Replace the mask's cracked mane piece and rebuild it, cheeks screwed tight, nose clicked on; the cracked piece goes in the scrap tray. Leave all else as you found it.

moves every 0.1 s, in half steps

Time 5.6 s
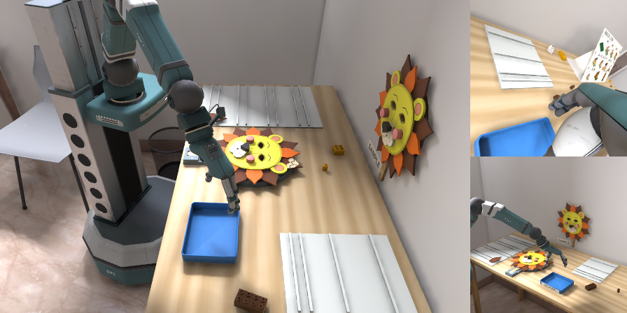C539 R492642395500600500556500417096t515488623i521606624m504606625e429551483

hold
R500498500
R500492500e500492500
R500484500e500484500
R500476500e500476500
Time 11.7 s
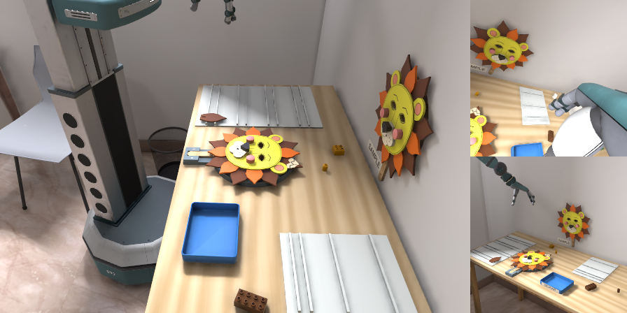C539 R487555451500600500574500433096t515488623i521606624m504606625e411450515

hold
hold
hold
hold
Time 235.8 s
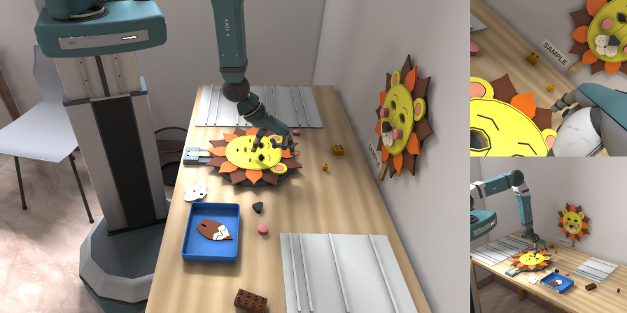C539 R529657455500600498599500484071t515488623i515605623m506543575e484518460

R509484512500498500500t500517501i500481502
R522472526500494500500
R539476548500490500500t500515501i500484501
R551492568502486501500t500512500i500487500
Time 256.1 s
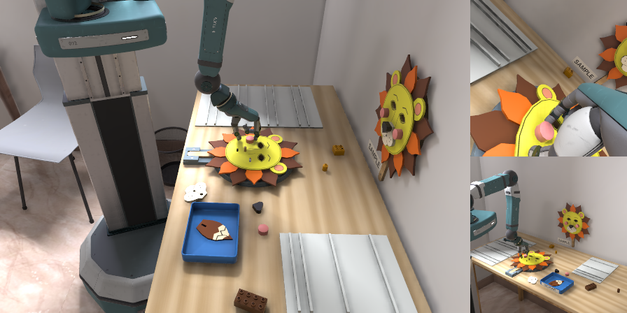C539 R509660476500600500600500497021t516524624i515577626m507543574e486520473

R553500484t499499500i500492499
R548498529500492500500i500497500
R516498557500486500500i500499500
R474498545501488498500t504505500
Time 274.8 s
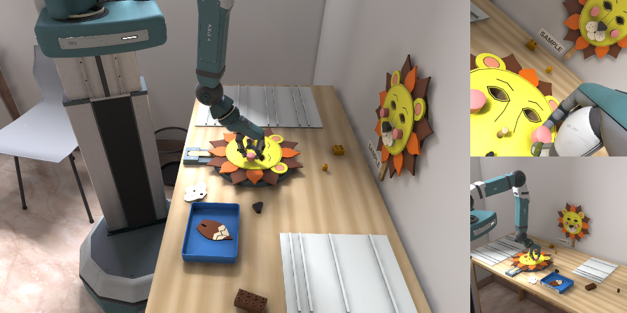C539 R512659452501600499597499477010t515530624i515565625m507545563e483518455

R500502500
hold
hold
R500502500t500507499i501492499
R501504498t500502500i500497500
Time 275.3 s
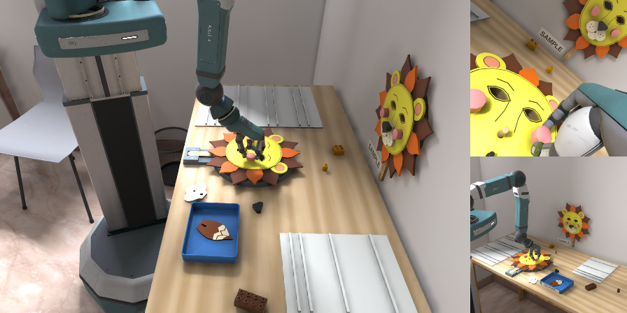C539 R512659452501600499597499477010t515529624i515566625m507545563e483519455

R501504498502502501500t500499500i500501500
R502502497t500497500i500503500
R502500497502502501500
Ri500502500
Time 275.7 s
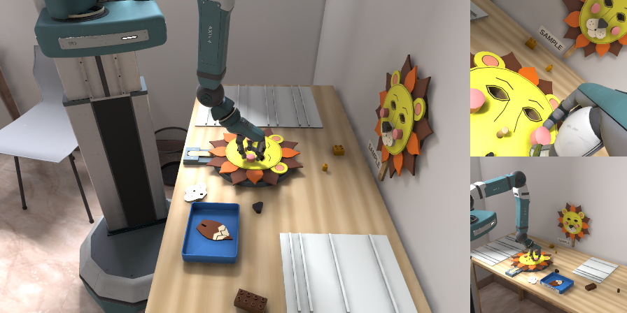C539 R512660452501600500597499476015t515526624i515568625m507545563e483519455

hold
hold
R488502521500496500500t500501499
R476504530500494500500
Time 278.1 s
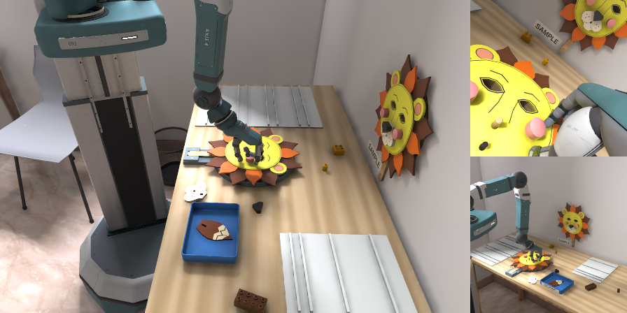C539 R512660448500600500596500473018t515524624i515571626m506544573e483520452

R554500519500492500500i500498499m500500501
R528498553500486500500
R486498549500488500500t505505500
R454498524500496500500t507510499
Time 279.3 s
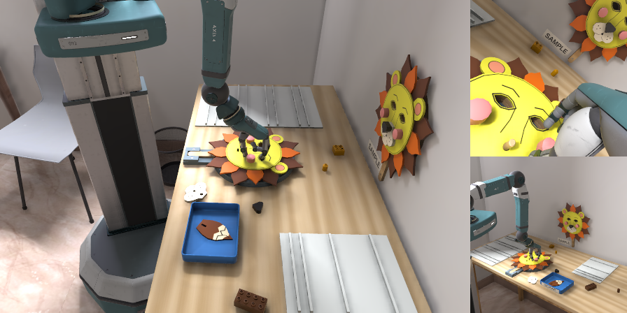C539 R514660456500600500598500480021t514521624i515570625m506544574e484519458

R446500481500508500500
R469500445501516498500t501501500
R514502448500512500500t499499500
R550502473500502500500i500494500
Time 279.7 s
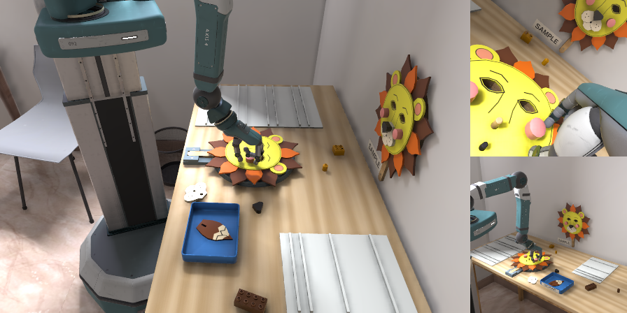C539 R512660448500600500596500473019t516524624i515571625m506544574e483520452

R554500519500492500500i500498500
R528498553500486500500
R486498549t505505500
R452498523t508510500
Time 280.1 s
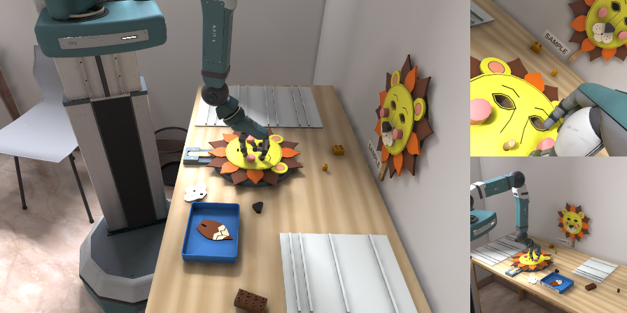C539 R514660456500600500598500479021t514521625i515570625m506544574e484520458

R446500481500508500500t503505500
R470500448500514500500t501501500
R515502449t499500500
R548500472t499499500
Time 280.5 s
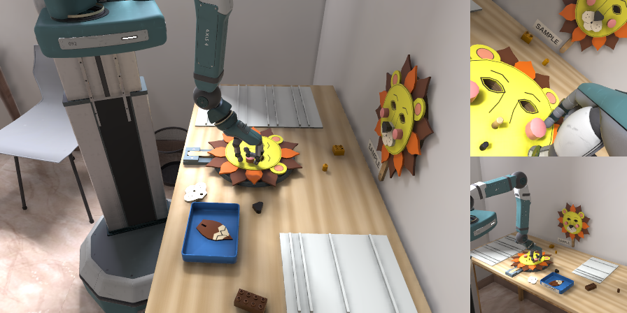C539 R512660448500600500596500473018t516524625i515571625m506544574e483520452

R552498518500492500500
R528500553500486500500
R487498550t504505499
R453498526t507510499
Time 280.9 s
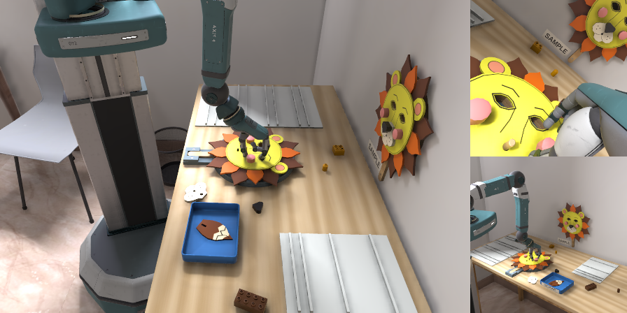C539 R515660455500600500598500479022t513520625i515570625m506544574e484520458

R446500481500508500500t503505499
R469500445500514500500t501501500
R514502448500512500500t499499500
R550500473500504500500
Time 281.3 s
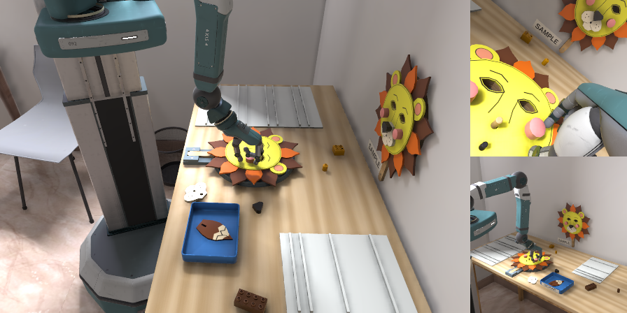C539 R512660448500600500596500473019t516524624i515571625m506544574e483520452

R554500519500492500500
R529500554500486500500
R485498551500488500500t505506500
R451498525500496500500t507510500
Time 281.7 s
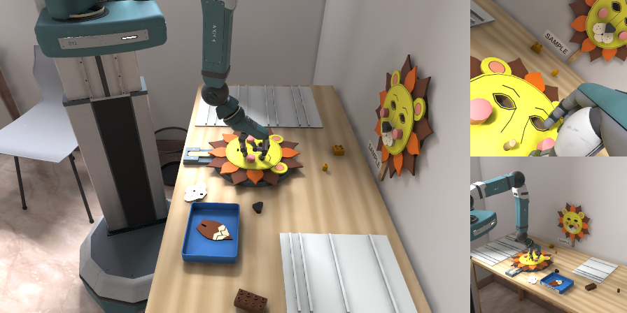C539 R514660456500600500598500480020t514521624i515570625m506544574e484520458

R447500479500508500500t503505500
R471500446501516498500t500501500
R514502448
R547500474t499499500
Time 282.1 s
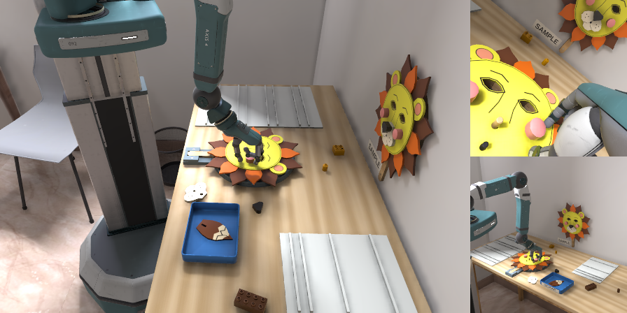C539 R512661448500600500596500473018t515524624i515571625m506544574e483520452

R552498518500492500500
R529498554500486500500
R487498550500488500500t505505500
R452498523500496500500t507510500
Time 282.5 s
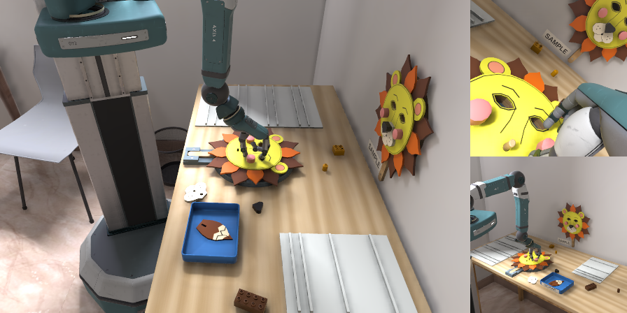C539 R514660456500600500598500480021t515521625i515570625m506544574e484519458

R446500481500508500500
R471500446500516500500t500501500
R514502448
R550500473500502500500i500494499
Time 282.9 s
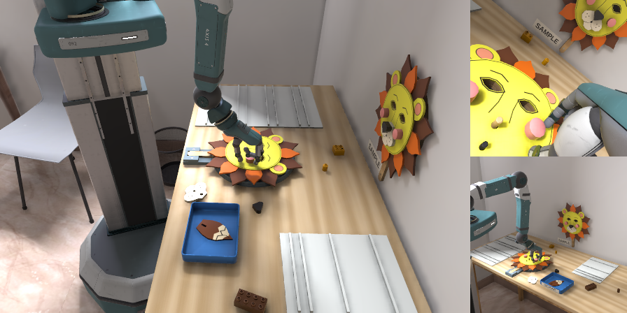C539 R512660448500600500596500473018t516524625i515571625m506544574e483520452

R554498519500492500500i500498500
R528500553500486500500
R485498551
R451498525t507510499
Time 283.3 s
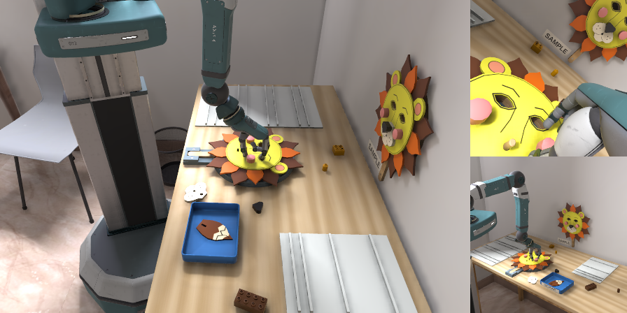C539 R513660456500600500598500479020t514521625i515570626m506544574e484519458

R446500481500508500500
R471500446500514500500t501501500
R515502449500512500500t499499500i499497499
R545500470500504500500i500494499
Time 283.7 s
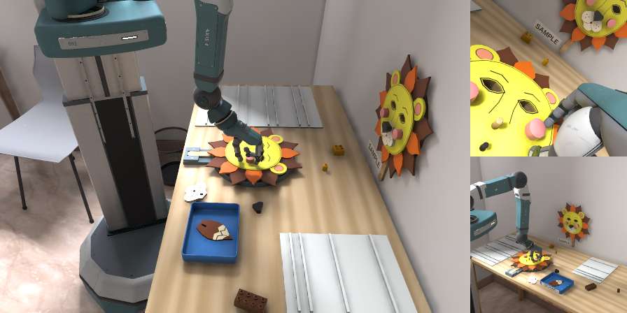C539 R512660448500600500596500473019t516524624i515571625m506544574e483520452

R532500504500496500500
R498500529500494500500
R486498524500494500500
R492498509t502502500
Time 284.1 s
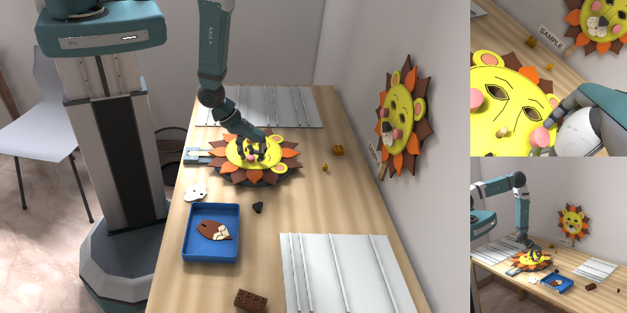C539 R513660452500600500597500476019t515523624i515570625m506544574e483520455

R499500502
hold
R498500503
R486500520500496500500
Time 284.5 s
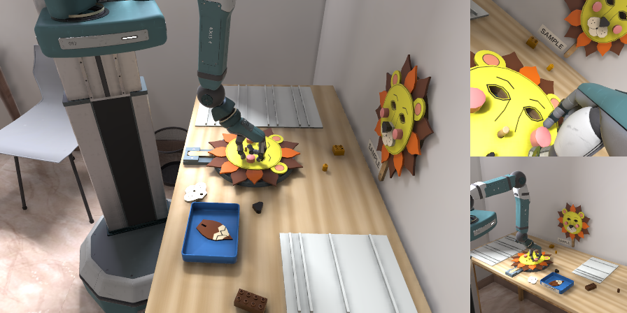C539 R512660452500600500597500476018t515523624i515570625m506544574e483520455

R476502530500494500500
R474502497500502500500
R484500456500514500500i500499500
R515500449
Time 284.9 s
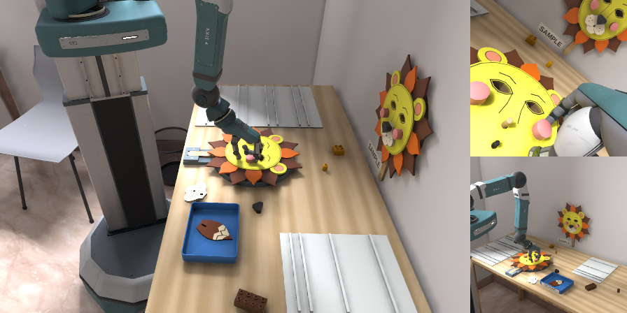C539 R509660451500600500597500475021t515523624i516575626m506544574e483520454

R548500472500504500500i499494499
R552500518500492500500
R530500552500486500500i500499500
R486498549500488500500
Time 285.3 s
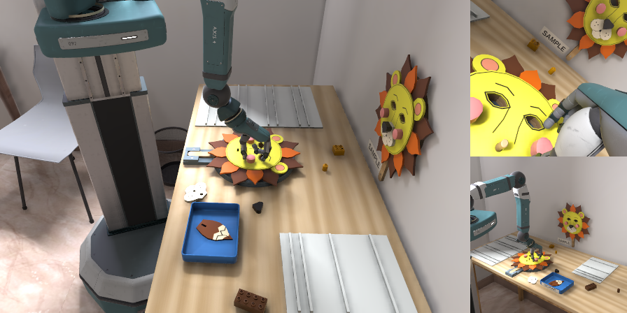C539 R516661454500600500598500479025t513517625i515570625m506544574e484520456

R452498523500496500500t505510499
R446500481500508500500t502505500
R471500446501516498500t501501500
R514500448t500499500
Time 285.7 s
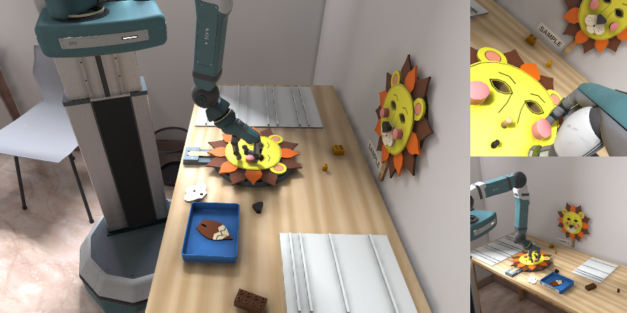C539 R509660451500600500597500475020t516524624i516575626m506544574e483520454

R548500472i499494499
R554498519500492500500
R529500554500486500500i500499500
R486498549498488499500
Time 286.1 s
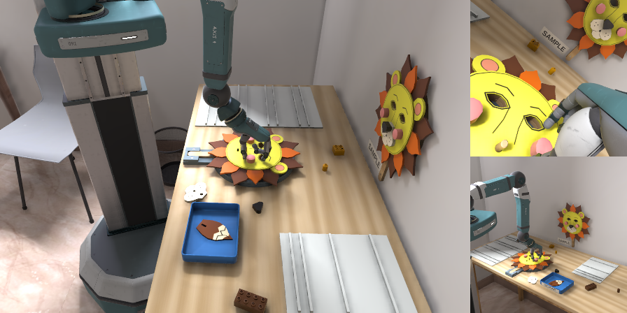C539 R516661454500600500598500479025t513517625i515570625m506544574e484520456

R452498523500496500500t505510500
R446500481500508500500t502505500
R471500446501516498500t500501500
R514502448500512500500
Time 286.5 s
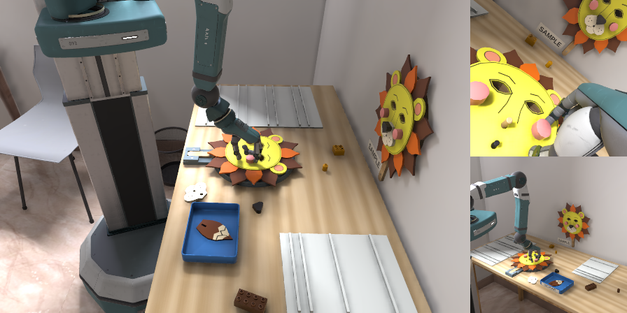C539 R509661450500600500596500473019t515524624i515573626m506544574e483520454

R548500472
R552498518500492500500
R529500554500486500500
R487498550500488500500
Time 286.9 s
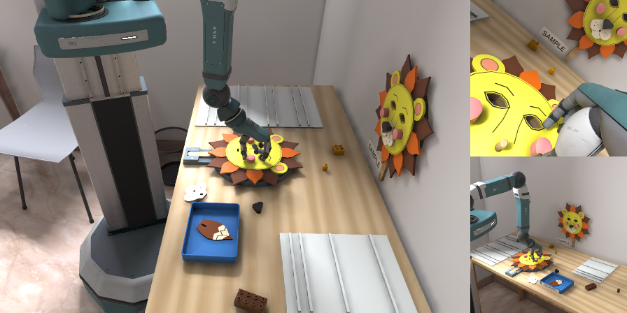C539 R516661454500600500598500479025t512517625i515570626m506544574e484520456

R451498525500496500500t507510500
R446500481500508500500
R471500446501516498500t501501500
R515502449i499497499
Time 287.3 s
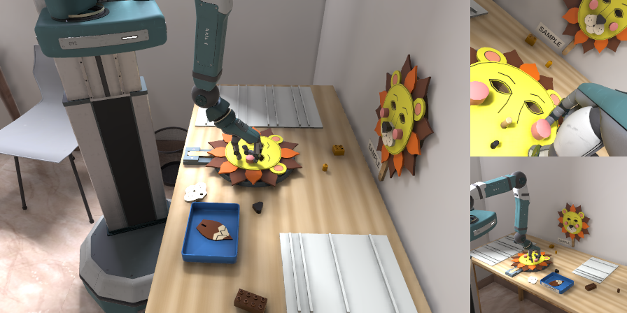C539 R509661450500600500596500473019t516524625i515573626m506544574e483520454

R548500472t499499500
R552498518500492500500
R528498553500486500500
R487498550500488500500
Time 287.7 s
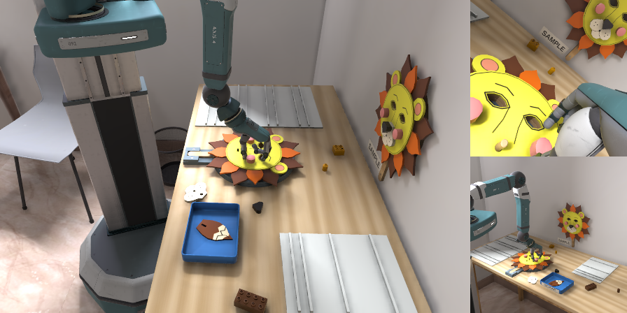C539 R516660454500600500598500479025t512517625i515570625m506544574e484520456

R454500524500496500500t506510499
R446500481500508500500t502505499
R468500447500516500500t500501499
R514500448
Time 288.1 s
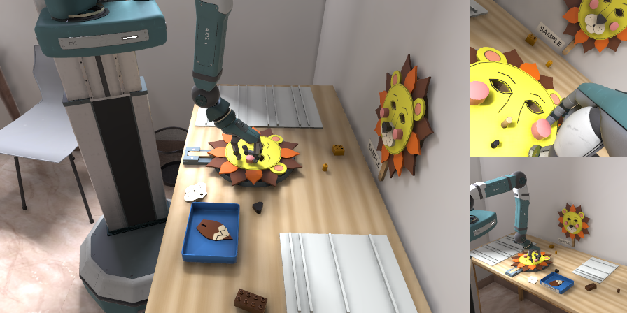C539 R509661450500600500596500473019t516524624i515574626m506544574e483520454

R550500473500502500500t499499500i500494499
R554498519500492500500i500498500
R528500553500486500500
R486498549t505505500
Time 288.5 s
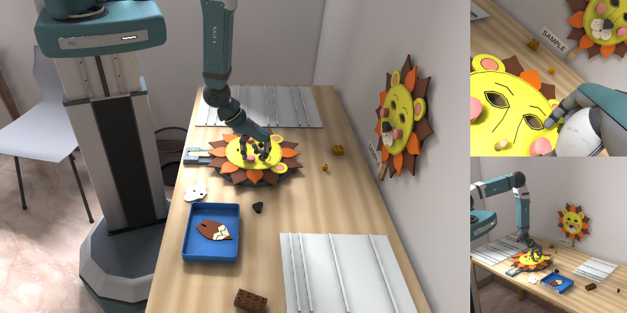C539 R516661454500600500598500479025t511517625i515570625m506544574e484520456

R453498526t507510500
R446500481500508500500t503505500
R471500446500514500500t501501500
R514502448500512500500
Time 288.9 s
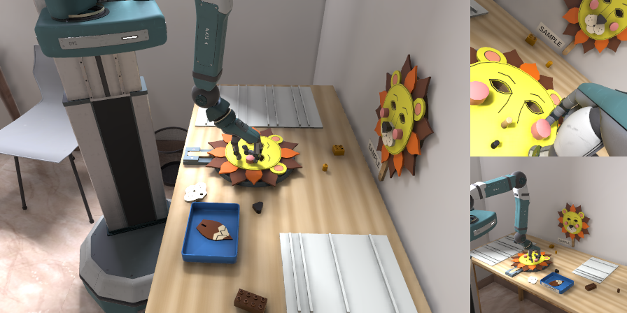C539 R509660451500600500597500475020t516524624i515576626m506544574e483520454

R548500472500504500500i500493499
R552500518500492500500i500498500
R529500554500486500500
R487498550500488500500
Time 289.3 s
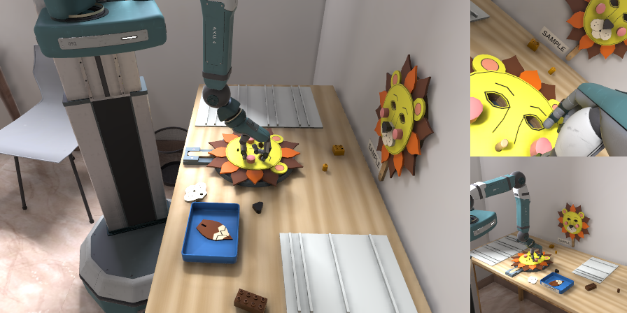C539 R516661454500600500598500479025t513517625i515570626m506544574e484520456

R452498523500496500500t506510500
R446500481500508500500t502505500
R470500448501516498500t500501500
R515500449
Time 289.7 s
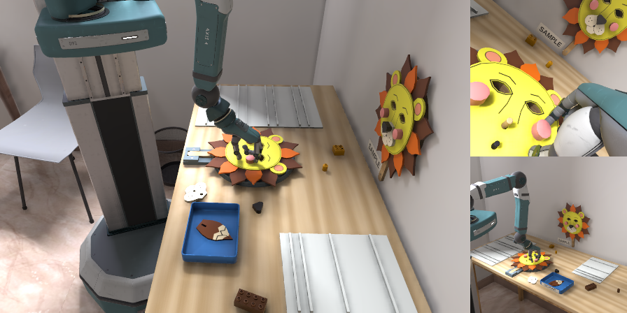C539 R509661450500600500596500473019t516524625i515573626m506544574e483520454

R546500471
R552498518500492500500
R528500553500486500500
R487498550500488500500
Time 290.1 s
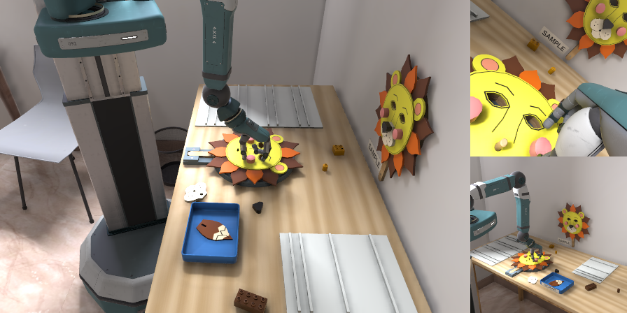C539 R516661454500600500598500479025t512517625i515570626m506544574e484520456

R454498524500496500500t508510499
R446500481500508500500
R468500447501516498500t500501500
R514502448
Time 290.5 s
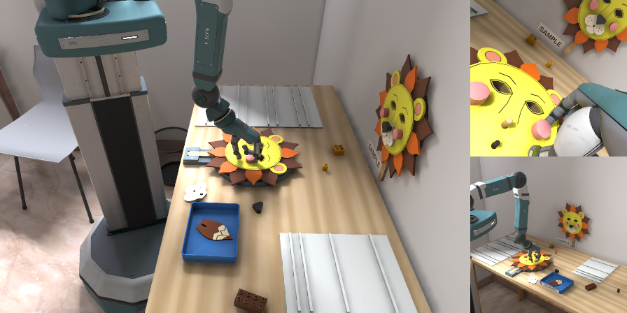C539 R509661450500600500596500473020t516524624i515574626m506544574e483520454

R548500472i500493499
R552498518500492500500i500498499
R528500553500486500500
R487498550498488499500
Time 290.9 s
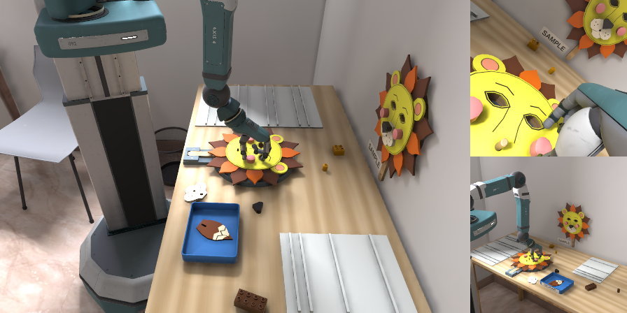C539 R516661454500600500598500479024t511517625i515570625m506544574e484520456

R454498524t508510499i500501500
R446500481500508500500t503505499
R471500446502516501500t501501500
R514502448502512501500i499497500
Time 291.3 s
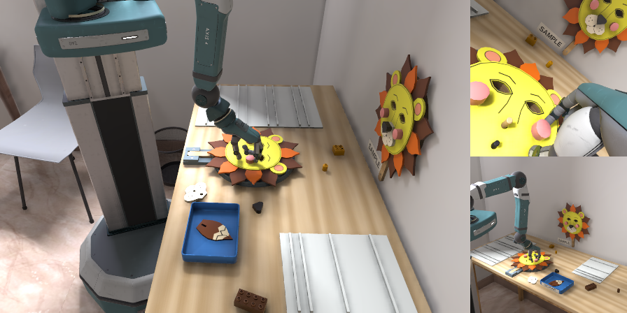C539 R509661450500600500596500473019t516524624i515574625m506544574e483520454

R548500472i499493500
R552498518500492500500t499499500
R529498554500486500500i500499500
R487498550498488499500t505506500
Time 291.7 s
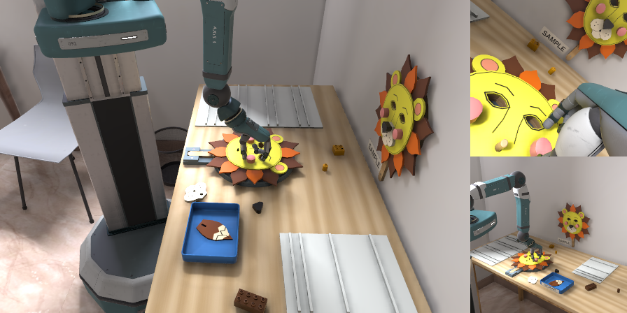C539 R516661454500600500598500479025t512517625i515570626m506544574e484520456

R452500523498496499500t508510500
R446500481500508500500t503505500
R470500448501516498500t501501500
R514500448500512500500t499500500
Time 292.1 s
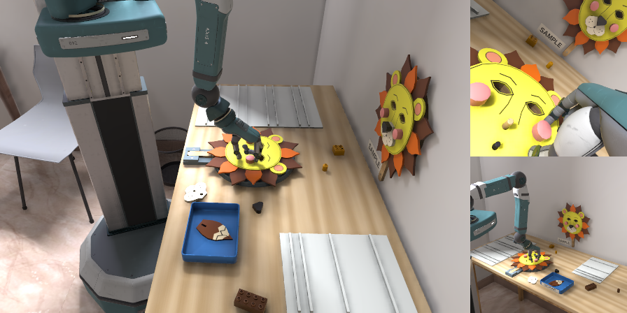C539 R509661450501600500596499474020t516524625i516574626m506544574e483520454

R544502467t499499500
R533498503500498500500
R498500529500494500500
R485500526
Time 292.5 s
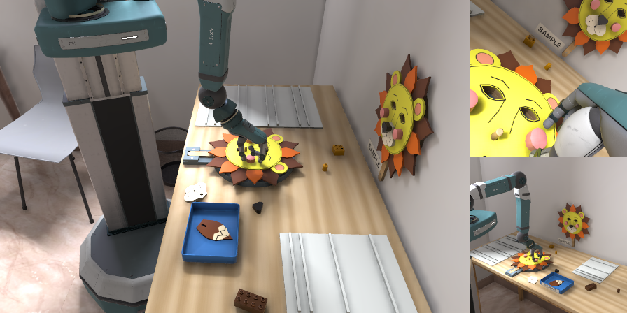C539 R513661451500600500597500476020t514522625i515570626m506544574e483520454

R491500511500498500500t503502500
hold
Rt500501500
R500498500
R500490500
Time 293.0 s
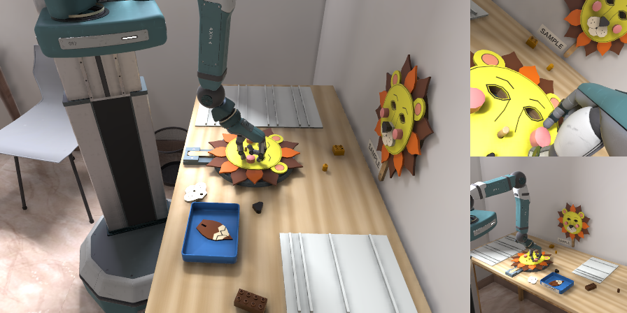C539 R513661452500600500597500476019t515523625i515570626m506544574e483520455

R500480500
R500472500
R500470500
R500480500
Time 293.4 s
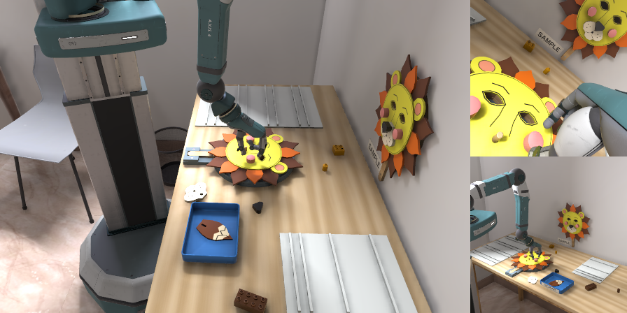C539 R513655452500600500597500476018t515523625i515570626m506544574e482515455

hold
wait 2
Rt500499500i500502501
Rt500491501i501511502m499501511
Rt500479501i503522501m499509531
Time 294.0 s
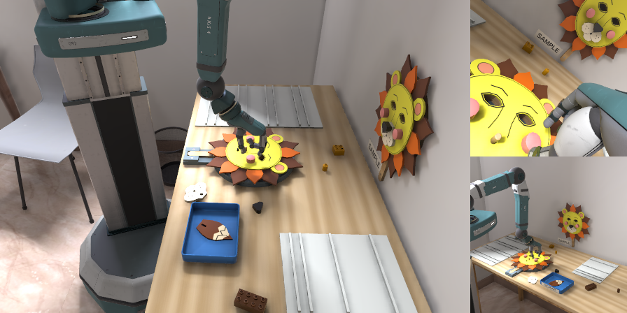C539 R513655452500600500597500476022t515522625i516574627m506543577e482514455

Rt500470499i507529498m499538546
Rt500473497i506523497m500559538
Ri504514497m501547519
Ri503506499m501529503
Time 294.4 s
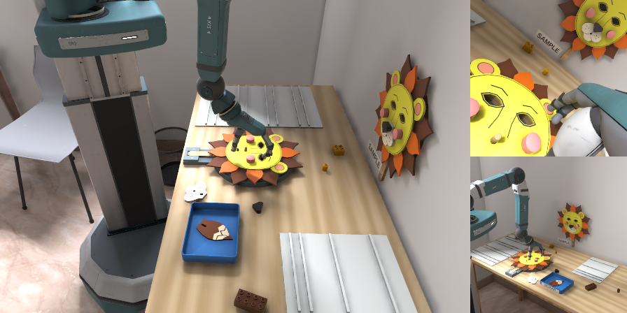C539 R513655452500600500597500476093t515491624i522604625m505595626e482514455

Rm501512500
hold
hold
hold
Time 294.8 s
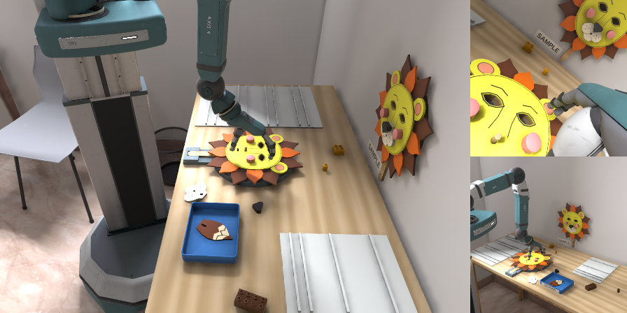C539 R513655452500600500597500476096t515488623i524606624m506606626e482514455

R485492487500504500500t500510501i500489501m500492499
R470488471500508500500i500485501m500488499
R452490454500514500500t500509501m500489500
R438496444500520500500t500507501
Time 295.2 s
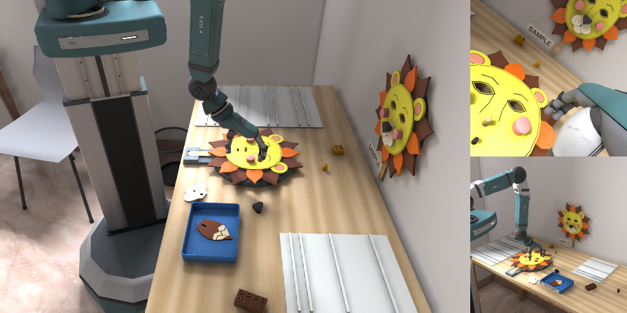C539 R506653445500600500595500469080t515498624i524591625m506595625e480512451

R425500439500524500500t500507501i500498500m500497500
R418500437500524500500t501519501i499492501m500492500
R414500442500526500500t500505500i500497500m500497500
R411502447500526500500t500496499i500502500
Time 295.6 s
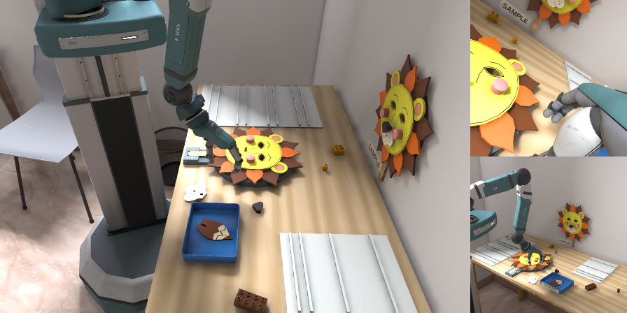C539 R489653433501600501588500452063t515510625i524587626m506590625e476513438

R408502452500526500500m500502500
R411504458500526500500
R433524471500520500500t500498500
R461548484500512500500
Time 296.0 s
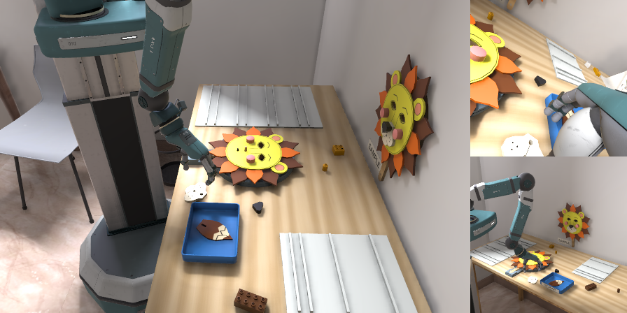C539 R474656427501600501579499439074t515502624i524591626m506591625e469518426

R483554493
R493544496
R497524498
R498508499
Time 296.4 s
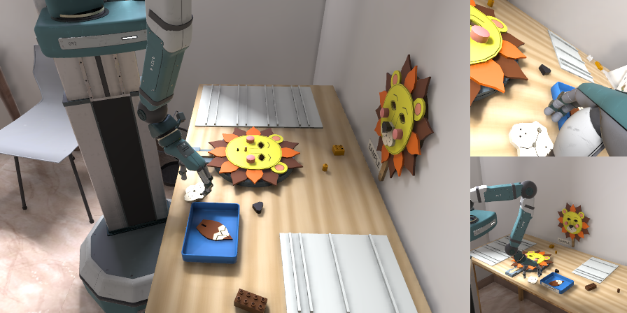C539 R472664426501600501578499438074t515502624i524591626m506591625e470528423

hold
hold
R501514498
R504528498
R501532498
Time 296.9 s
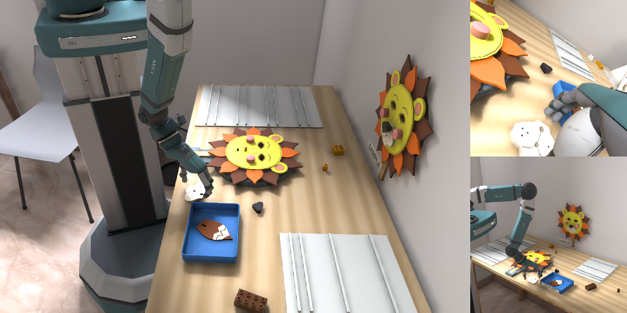C539 R473667426501600501578500438074t515502624i524591626m506591625e470531423

R501524498
R500514500
hold
hold
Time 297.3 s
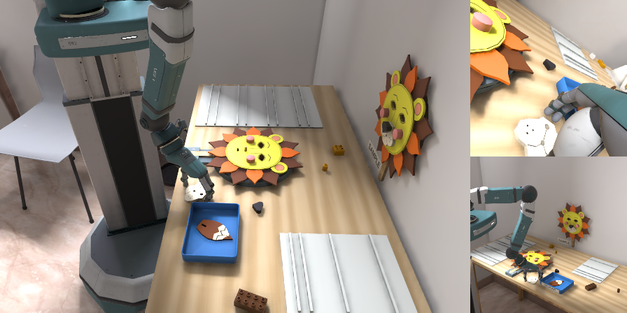C539 R473670425501600500578499438073t515502624i524591626m506591625e470534423

Rt500505500i500496500m500495500
hold
Ri500496500
Rt500505500i500496500m500495500
Rt500505500i500495500m500495500
Rt500505500
